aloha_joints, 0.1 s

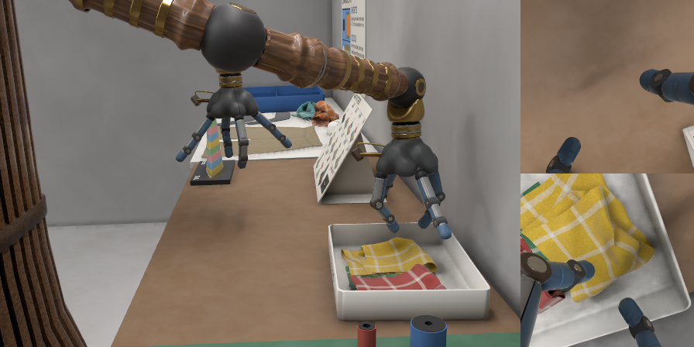R joints 6 66 -87 46 66 -76 26, 829 -25 90, 3 -7 -100, 96 29 1, 45, tips 0 -32 179, 146 0 158, 0 32 179, -144 0 159. L joints 73 72 -116 134 59 -85 -3, 440 276 174, 0 1 -100, -35 94 1, 99, tips 0 59 179, 143 0 161, 0 -60 179, -146 0 158. Torso joints 494. Base. Camera 589 -1220 522, -6 97 -26, 100 5 -4
[1.274, 1.263, -2.029, 2.337, 1.023, -1.484, -0.047, 0.51, 0.000, 0.059, 0.179, 0.143, 0.000, 0.161, 0.000, -0.060, 0.179, -0.146, 0.000, 0.158, 0.106, 1.153, -1.522, 0.800, 1.156, -1.332, 0.455, 0.23, 0.000, -0.032, 0.179, 0.146, 0.000, 0.158, 0.000, 0.032, 0.179, -0.144, 0.000, 0.159, 0.494, 0.000, 0.000, 0.000]

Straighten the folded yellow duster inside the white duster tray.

[1.275, 1.263, -2.029, 2.337, 1.023, -1.483, -0.048, 0.51, 0.000, 0.059, 0.179, 0.146, 0.000, 0.157, 0.000, -0.060, 0.179, -0.146, 0.000, 0.158, 0.086, 1.143, -1.517, 0.761, 1.154, -1.315, 0.430, 0.23, 0.000, -0.032, 0.179, 0.146, 0.000, 0.158, 0.000, 0.032, 0.179, -0.147, 0.000, 0.157, 0.494, 0.000, 0.000, 0.000]
